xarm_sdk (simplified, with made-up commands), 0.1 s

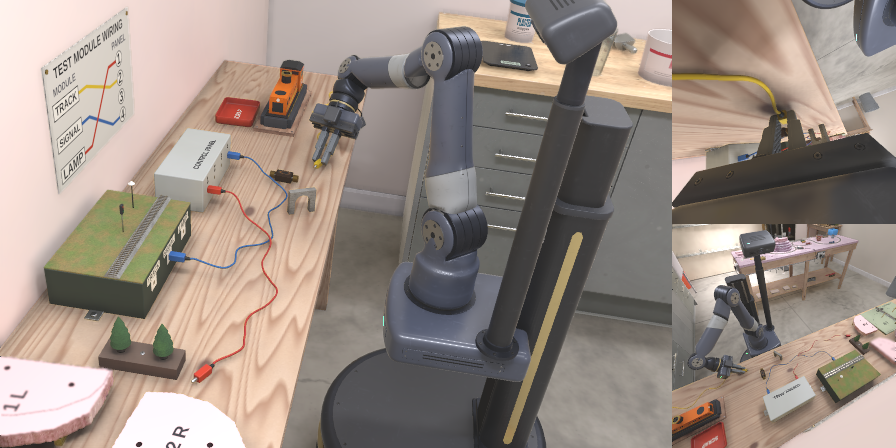R 375 -154 18, 21 68 -70, -95 31 1, 12. Base. Camera 225 1281 771, 6 -84 -54, -99 -13 10
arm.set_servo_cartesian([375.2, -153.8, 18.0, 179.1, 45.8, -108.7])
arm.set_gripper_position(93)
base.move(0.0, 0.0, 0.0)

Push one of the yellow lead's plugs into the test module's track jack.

arm.set_servo_cartesian([376.5, -149.0, 31.1, 179.1, 45.8, -110.6])
arm.set_gripper_position(1)
base.move(0.1, 0.1, 0.0)
